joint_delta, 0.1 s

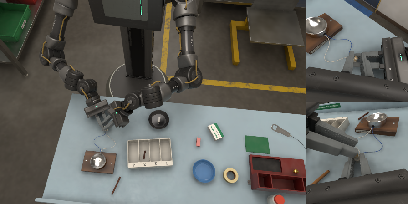R joints 40 21 -53 99 -20 -43 -125, 642 -13 895, 72 52 -45, 58 -81 -1, 16. L joints 58 16 -47 84 -65 -26 -113, 646 -6 935, 38 -64 -67, -86 -51 0, 17. Torso joints 723. Camera 1006 248 1946, -45 -5 -89, -15 99 2

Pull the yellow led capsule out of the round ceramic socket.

R500500500500500500500484 L494499497498511495495500
